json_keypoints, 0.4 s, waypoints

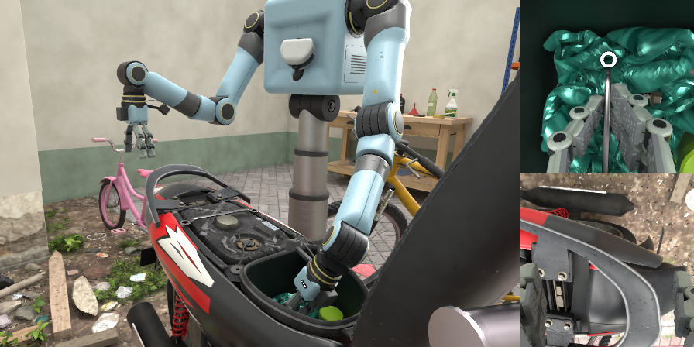R 515 -241 873, 0 0 -100, 0 -100 0, 104. L 444 303 587, 14 -47 -87, -97 9 -21, 6. Camera 946 731 1057, -68 -70 -22, -72 69 3
{"right": {"points": [515.3, -241.2, 992.9, 515.2, -179.2, 872.9, 515.2, -303.2, 872.9]}, "left": {"points": [427.3, 359.8, 691.2, 431.1, 304.7, 583.9, 456.5, 302.2, 589.2]}}

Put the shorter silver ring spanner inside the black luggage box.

{"right": {"points": [515.0, -241.6, 993.5, 515.0, -179.6, 873.5, 515.0, -303.6, 873.6]}, "left": {"points": [427.2, 359.7, 691.4, 421.5, 305.4, 582.1, 466.0, 301.1, 591.5]}}
